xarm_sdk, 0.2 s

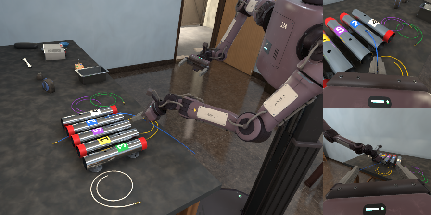R 348 -347 1019, 53 85 -7, 85 -51 15, 110. L 606 -91 862, 76 -21 -62, -27 -96 0, 2. Camera 567 866 1529, -7 -85 -53, -99 1 11
right.set_servo_cartesian([348.2, -346.9, 1018.8, 115.0, -80.5, 123.4])
right.set_gripper_position(850)
left.set_servo_cartesian([606.1, -90.5, 861.6, -179.7, -51.6, -15.9])
left.set_gripper_position(15)

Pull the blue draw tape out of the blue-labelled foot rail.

right.set_servo_cartesian([348.2, -347.2, 1018.8, 114.9, -80.5, 123.5])
left.set_servo_cartesian([605.9, -90.6, 861.7, -179.7, -51.6, -15.9])
left.set_gripper_position(0)
